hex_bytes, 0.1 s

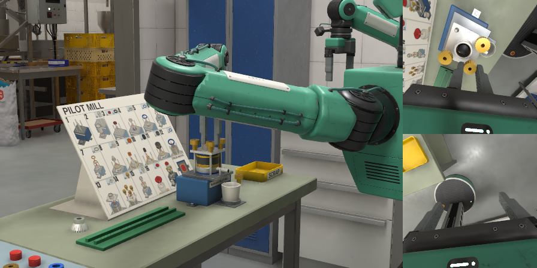R 440 136 1860, 0 100 0, 69 0 72, 110. L 24 270 1474, 0 100 0, 95 0 -32, 24. Camera 440, 0 17 99, 100 0 0

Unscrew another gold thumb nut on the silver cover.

8008008008008008000008008008007FF7FA554FFF
